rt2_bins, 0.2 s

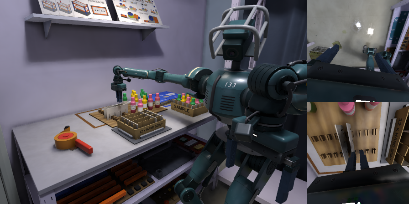R 407 -616 137, -1 1 -100, -39 92 2, 13. L 426 406 239, 0 0 -100, 0 -100 0, 110. Base. Camera 774 610 512, -44 -85 -29, -89 46 0

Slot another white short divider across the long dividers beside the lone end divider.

0 133 118 119 126 129 111 226 128 128 128 128 128 128 0 128 128 128
